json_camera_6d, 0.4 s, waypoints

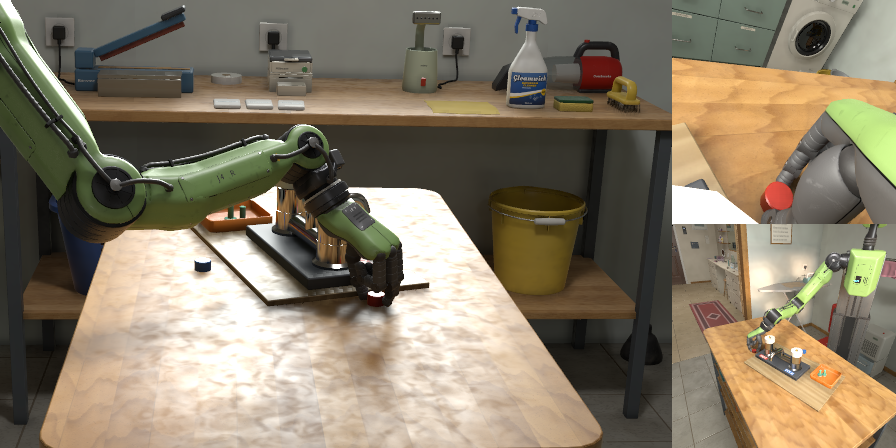R 55 97 1550, 6 91 42, 83 19 -53, 11, tips 15 27 124, 15 64 126, 6 43 74, -10 40 67. Base. Camera 547, 4 -96 -28
{"arm": {"position": [0.055, 0.097, 1.550], "rotation": [0.555, -0.378, 0.741, 0.830, 0.189, -0.525], "gripper": 0.011, "thumb": [0.015, 0.027, 0.124], "index": [0.015, 0.064, 0.126], "middle": [0.006, 0.043, 0.074], "ring": [-0.010, 0.040, 0.067]}, "base": [0.000, 0.000, 0.000]}

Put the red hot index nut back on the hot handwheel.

{"arm": {"position": [0.055, 0.079, 1.545], "rotation": [0.556, -0.378, 0.741, 0.829, 0.188, -0.526], "gripper": 0.000, "thumb": [0.015, 0.036, 0.123], "index": [0.016, 0.055, 0.123], "middle": [0.006, 0.043, 0.071], "ring": [-0.010, 0.040, 0.064]}, "base": [0.000, 0.000, 0.000]}
